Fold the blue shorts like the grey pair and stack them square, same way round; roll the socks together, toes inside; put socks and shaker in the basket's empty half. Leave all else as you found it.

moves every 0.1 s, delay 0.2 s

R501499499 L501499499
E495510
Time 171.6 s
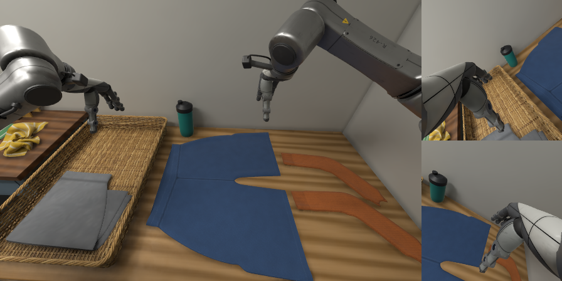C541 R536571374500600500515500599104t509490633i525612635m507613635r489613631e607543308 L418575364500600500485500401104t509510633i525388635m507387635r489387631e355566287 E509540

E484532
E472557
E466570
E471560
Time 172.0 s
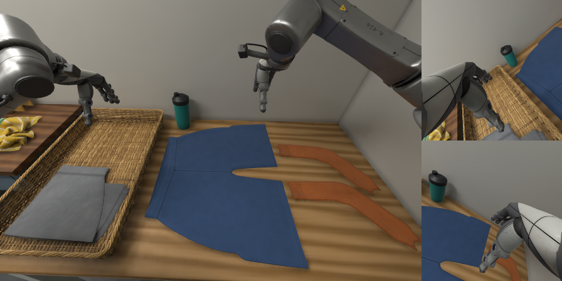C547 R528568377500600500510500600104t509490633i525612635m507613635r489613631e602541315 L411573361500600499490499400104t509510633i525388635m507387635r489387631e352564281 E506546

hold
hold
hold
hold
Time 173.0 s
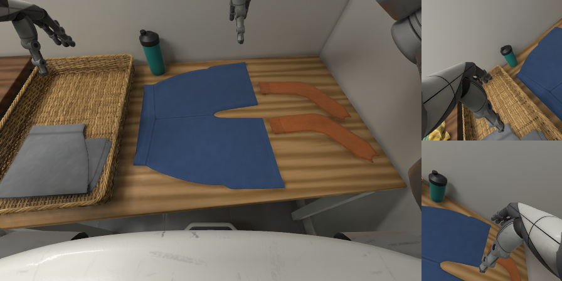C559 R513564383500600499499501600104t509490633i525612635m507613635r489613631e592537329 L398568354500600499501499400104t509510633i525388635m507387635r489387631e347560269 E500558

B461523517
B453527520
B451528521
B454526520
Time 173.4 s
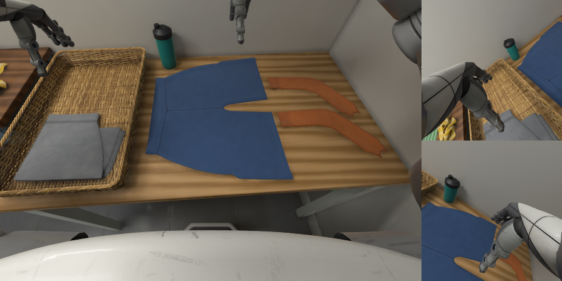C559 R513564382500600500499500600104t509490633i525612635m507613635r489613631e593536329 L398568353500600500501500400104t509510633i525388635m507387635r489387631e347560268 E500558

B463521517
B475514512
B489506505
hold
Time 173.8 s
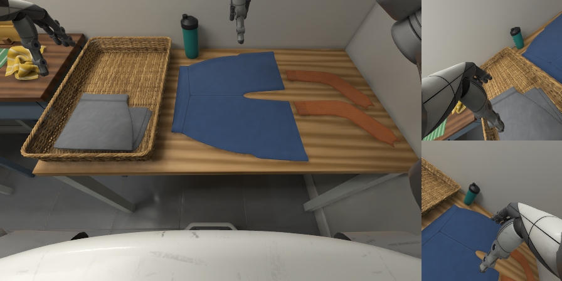C558 R513564383500600500499500600104t509490633i525612635m507613635r489613631e594537331 L398568355501600500501500400104t509510633i525388635m507387635r489387631e349560271 E500558

R503501501
hold
hold
hold
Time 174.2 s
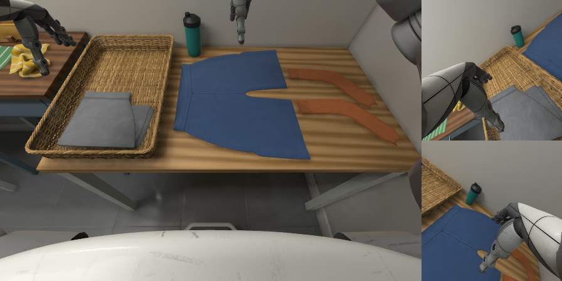C559 R513565383500600499499501600104t509490633i525612635m507613635r489613631e592537328 L398568354500600499501499400104t509510633i525388635m507387635r489387631e347560269 E500558

hold
hold
hold
L501499499
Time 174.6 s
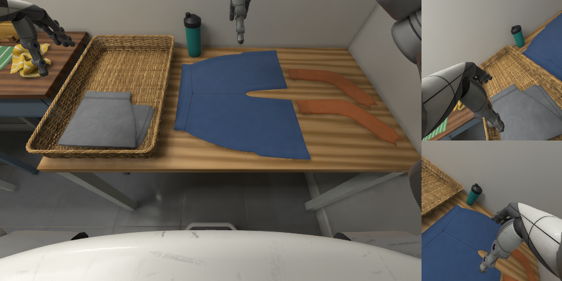C559 R513564383500600500499500600104t509490633i525612635m507613635r489613631e593537329 L398568354500600499501499400104t509510633i525388635m507387635r489387631e347560269 E500558

hold
R501499498
R502501498500501502500
R504503498498503506500
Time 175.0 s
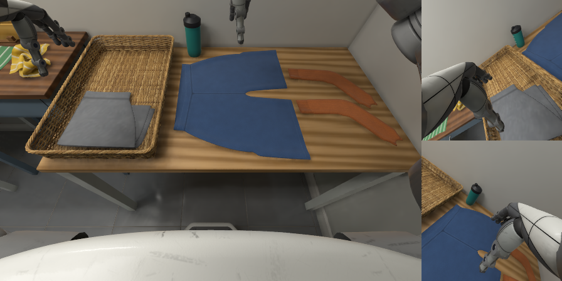C559 R513564383500600500499500600104t509490633i525612635m507613635r489613631e593537329 L398568354500600499501499400104t509510633i525388635m507387635r489387631e347560269 E500558

R506505497497505510500e510508496
R508506495496507514500e517510492
R510508493495510517500e521512490
R512508491493513521500e526517487
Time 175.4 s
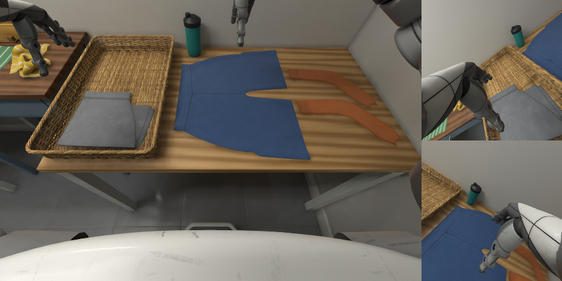C559 R514567381487599496506505600104t509490633i525612635m507613635r489613631e598540327 L398568354500600499501499400104t509510633i525388635m507387635r489387631e347560269 E500558

R514507490491515525500e530520482
R517507489489518528500e533522478
R520503487487521530500e536519473
R524501485485524533500e537520468
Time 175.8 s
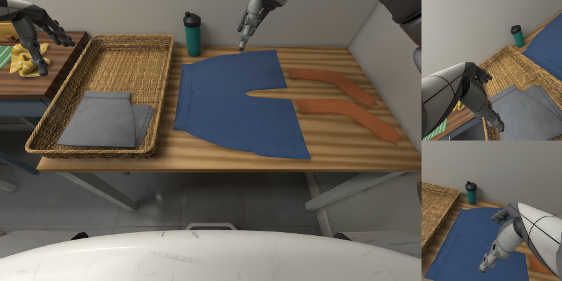C559 R518569378453588491523522595104t509490633i525612635m507613635r489613631e610546319 L398568354500600500501500400104t509510633i525388635m507387635r489387631e347560269 E500558

R527496484483527535500e538517463
R530494483480529537500e540514457
R533490483478531538500e537511454
R537487483475533539500e537506449
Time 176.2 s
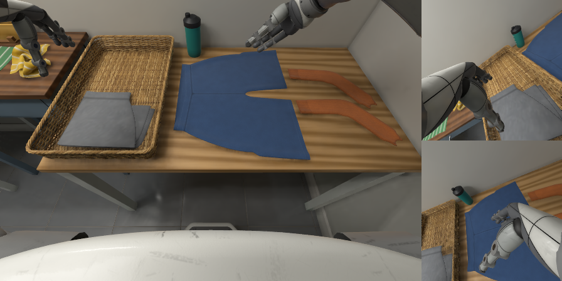C559 R527567372415552500536559572104t509490633i525612635m507613635r489613631e627553304 L398568354500600499501499400104t509510633i525388635m507387635r489387631e347560269 E500558

R540485482472534540500e534501446
R541483482470535540500e531495444
R542481482468536540500e527488443
R541482483467536541500e522481444
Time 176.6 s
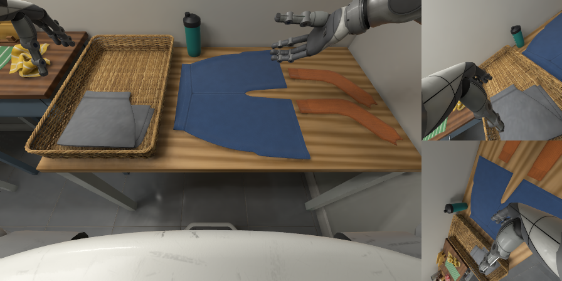C559 R543559367407506536516595525104t509490633i525612635m507613635r489613631e642553281 L398568354500600499501499400104t509510633i525388635m507387635r489387631e347560269 E500558

R539484483465536541500
R536487484464536541500
R531491485463536541500
R525494487463536541500
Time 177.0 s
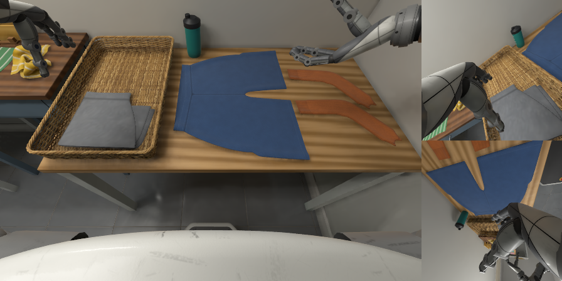C559 R561553362443491581459589481104t509490633i525612635m507613635r489613631e649542258 L398569355500600499501499400104t509510633i525388635m507387635r489387631e347561269 E500558

R520499488464535540500
R514504489464535539500
R509510489464535538500
R504515490466536536500
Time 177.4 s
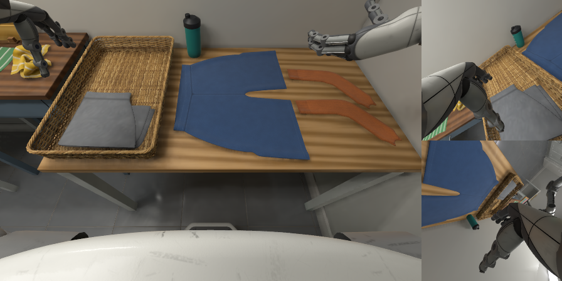C559 R571554358489522597409536482104t509490633i525612635m506613635r489613631e648522246 L398569355500600499501499400104t509510633i525388635m507387635r489387631e347561270 E500558

R500519491468536534500
R496525490469535532500e478461512 L500499499
R494527490471535530500
R493530491474535527500
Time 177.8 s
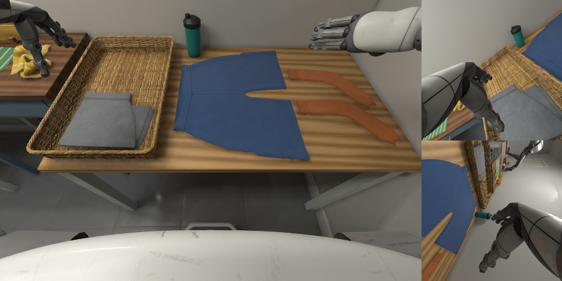C558 R573564354513567573405489528104t509490633i525612635m506613635r489613631e640502247 L398569355500600500501500400104t509510633i525388635m507387635r489387631e347560270 E500558

R493532490476534523500e476472526
R493533488478532520500e476476528
R493532487481531517500e477482529
R495531487484529514500e479487529
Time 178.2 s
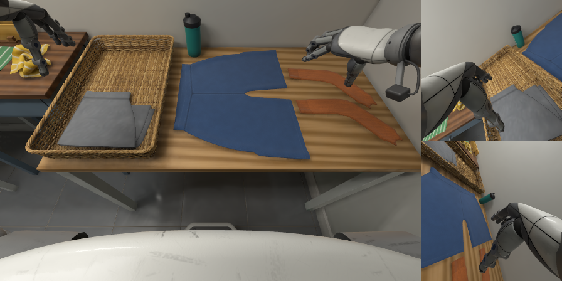C559 R570578349513593536438479576104t509490633i525612635m506613635r489613631e630490257 L398568355500600499501499400104t509510633i525388635m507387635r489387631e347560270 E500558

R496530486486527511500e480490528
R497527486488524509500e482493526
R498524487490520507500e484496523
R499519488493517505500e486498520
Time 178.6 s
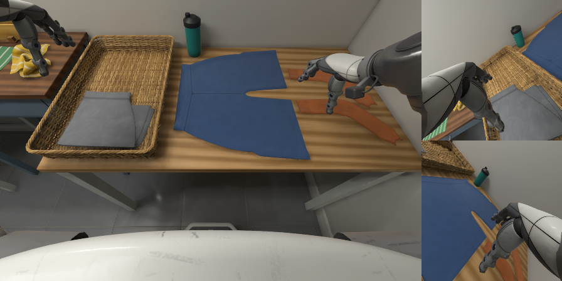C559 R568592342505599511476491597104t509490633i525612635m506613635r489613631e622486268 L398568355500600499501499400104t509510633i525388635m507387635r489387631e347560270 E500558

R500515490494514503500
R500511492496509502500
R500506495498505501500
R500502497
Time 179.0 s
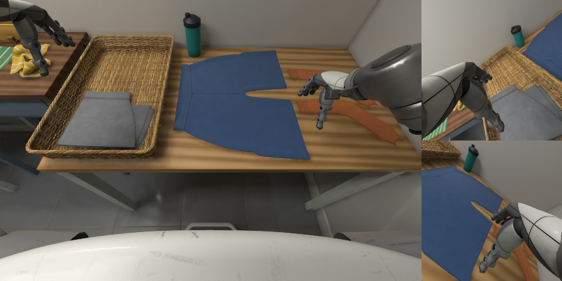C559 R567599338500600501497499600104t509490633i525612635m506613635r489613631e617485274 L398568355500600499501499400104t509510633i525388635m507387635r489387631e347560270 E500558

R500500499500501500500
hold
hold
R501499499
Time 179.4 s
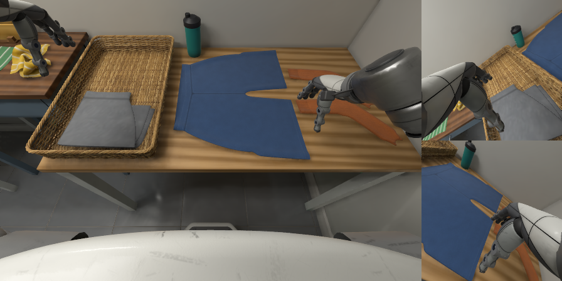C559 R567600337500600500500500600104t509490633i525612635m506613635r489613631e617485275 L398568355500600499501499400104t509510633i525388635m507387635r489387631e347560270 E500558

hold
R501499498
R501499498
R501499498
hold
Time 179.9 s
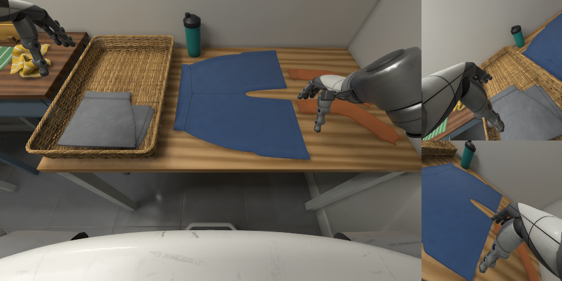C559 R567600337500600500500500600104t509490633i525612635m506613635r489613631e617485275 L398568355500600499501499400104t509510633i525388635m507387635r489387631e347560270 E500558

hold
R501499499
hold
Re505505499
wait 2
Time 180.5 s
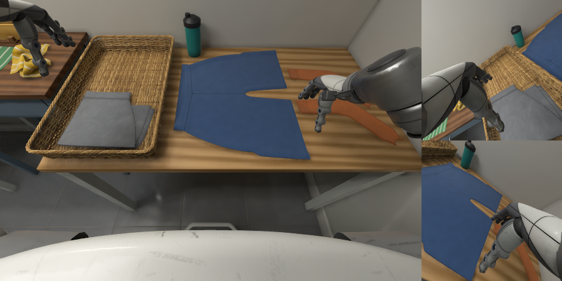C559 R568599337500600500499500600104t509490633i525612635m506613635r489613631e618486274 L398568355500600499501499400104t509510633i525388635m507387635r489387631e347560270 E500558

hold
hold
B497501500
B487503500
B471506500
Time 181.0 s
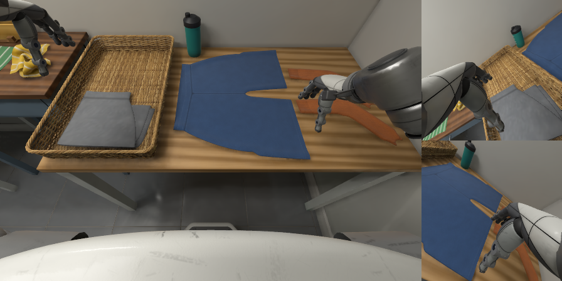C559 R567599337500600500499500600104t509490633i525612635m506613635r489613631e619486273 L398568355500600499501499400104t509510633i525388635m507387635r489387631e347560269 E500558

B457508500
B452510500
B455509500
B466507500
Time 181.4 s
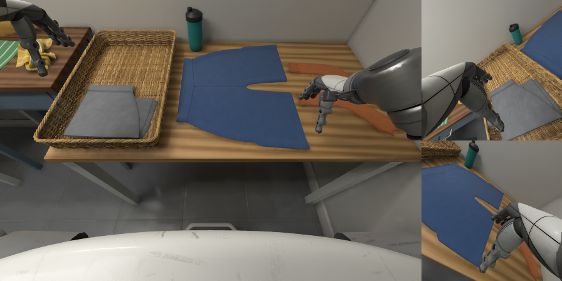C559 R567599336500600501499499600104t509490633i525612635m506613635r489613631e619486273 L398568354500600500501500400104t509510633i525388635m507387635r489387631e347560269 E500558

B483503500
hold
hold
hold
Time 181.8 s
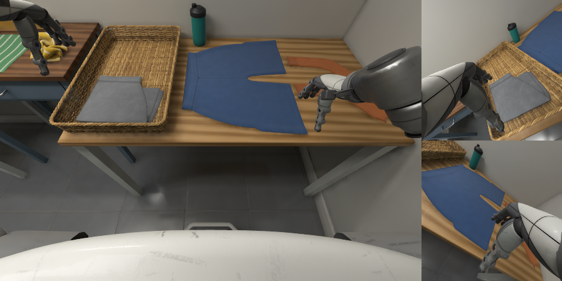C558 R568599338500600501499499600104t509490633i525612635m506613635r489613631e619487276 L398568356500600500501500400104t509510633i525388635m507387635r489387631e348560271 E500558

hold
hold
hold
hold
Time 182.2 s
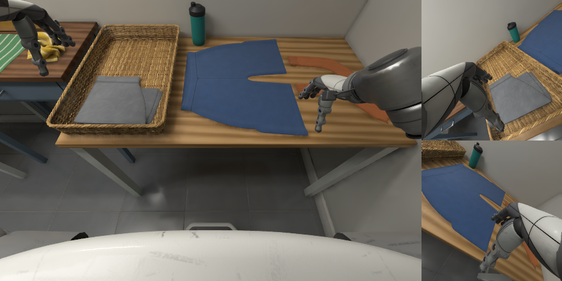C558 R568599337500600500500500600104t509490633i525612635m506613635r489613631e619486274 L398568355500600500501500400104t509510633i525388635m507387635r489387631e347560270 E500558

hold
hold
hold
hold
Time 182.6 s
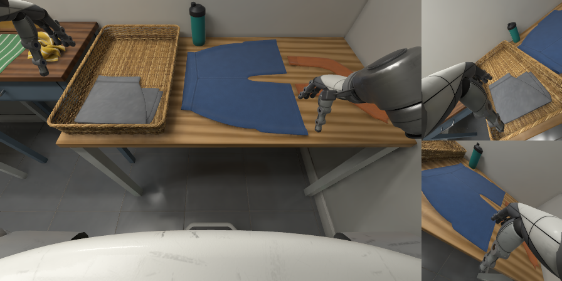C559 R567599337500600500499500600104t509490633i525612635m506613635r489613631e619486274 L398568355500600499501499400104t509510633i525388635m507387635r489387631e347560269 E500558

R505497501501501500500
R513493504503502499500
R522488507505504498500
R531484509507506497500e519508477
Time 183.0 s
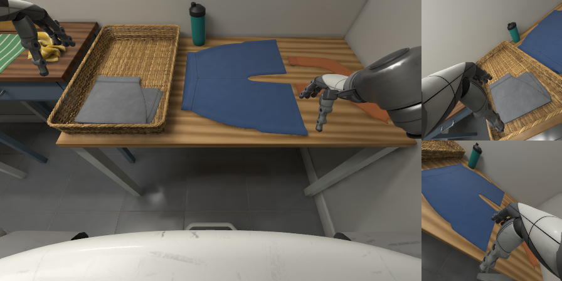C559 R570598338501600502501498600104t509490633i525612635m506613635r489613631e620487272 L398568355500600499501499400104t509510633i525388635m507387635r489387631e347560270 E500558

R539481509508508497500e526514470
R546481508509509497500e529519466
R549484506508510497500e531526465
R548489503507510497500e532536465
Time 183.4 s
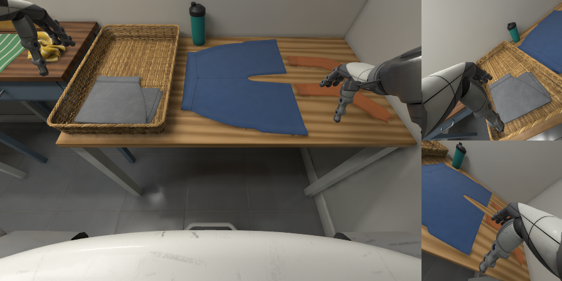C559 R585591343505599513511487598104t509490633i525612635m506613635r489613631e631492259 L398568355500600499501499400104t509510633i525388635m507387635r489387631e347560270 E500558

R545497500505510498500e532545468
R538506498503509499500e530553474
R528515497501507501500e526559481
R516523498498504502500e522566489
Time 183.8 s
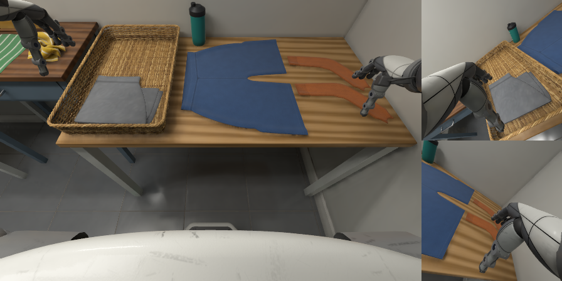C559 R603590345509598519524479595104t509490633i525612635m506613635r489613631e644512246 L398568355500600500501500400104t509510633i525388635m507387635r489387631e347560270 E500558

R501528501496500503500e516571500
R486532504494497503500e510573513
R473532507494494503500e503571522
R463529508494491502500e497565528
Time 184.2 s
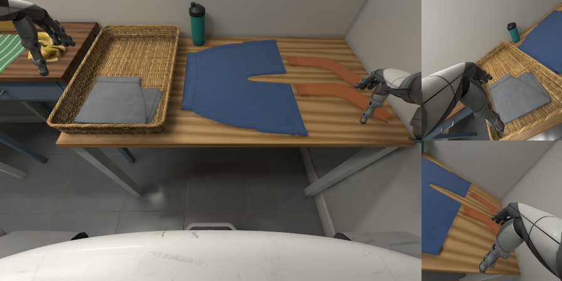C559 R605602345505599513526486595104t509490633i525612635m506613635r489613631e651540245 L398568355500600499501499400104t509510633i525388635m507387635r489387631e347560270 E500558

R459526508494489502500e492555531
R457519508494488501500e488546534
R459516506495489501500e487538531
R464511505496490501500e488527527
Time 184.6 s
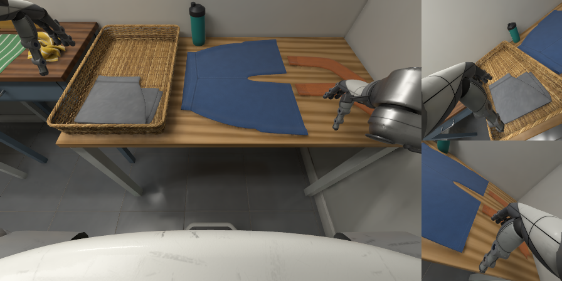C559 R588613348501600504512496599104t509490633i525612635m506613635r489613631e648563257 L398568355500600499501499400104t509510633i525388635m507387635r489387631e347560270 E500558

R473507503497492501500e490520520
R483503501499495500500
R492501500500497500500
hold
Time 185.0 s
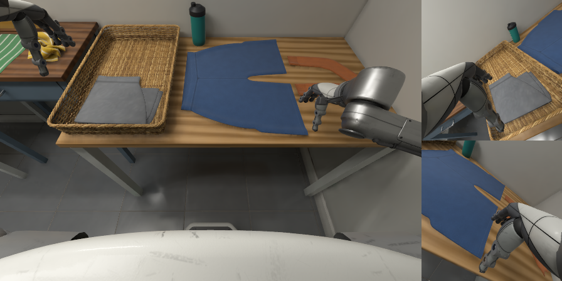C559 R576617350500600500500500600104t509490633i525612635m506613635r489613631e644572266 L398568355500600499501499400104t509510633i525388635m507387635r489387631e347560270 E500558

hold
L501499499
Rt501503501i500496501m500496500r500496500 L504500500t501496501i500504501m500504500r500504500
Rt501507501i500493501m500493500r500493500 L508501501t501493501i500507501m500507500r500507500
Rt502510501i500490500m500490500r500490500 L511501501t502490500i500510500m500510500r500510500
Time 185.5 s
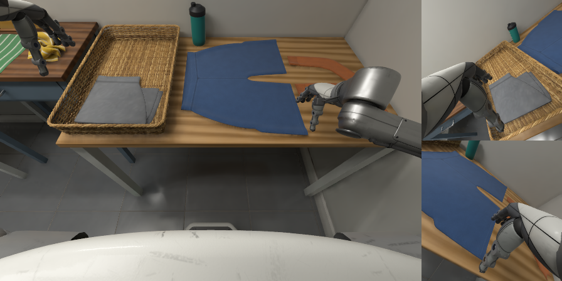C559 R576617350500600500499500600104t509490633i525612635m506613635r489613631e644573266 L398568355500600500501500400104t509510633i525388635m507387635r489387631e347560270 E500558

R500499500t502511500i500490499m500489500r500489500 L513501502t502490500i500510500m500511500r500511500
Rt502509499i500491499m500489500r500489500 L514502502t502490500i500510500m500511500r500511500
Rt501509500i500491500m500489500r500489500 L515503502t502490500i500510500m500511500r500511500
Rt501509500i500490500m500489500r500489500 L516503502t502490500i500510500m500511500r500511500
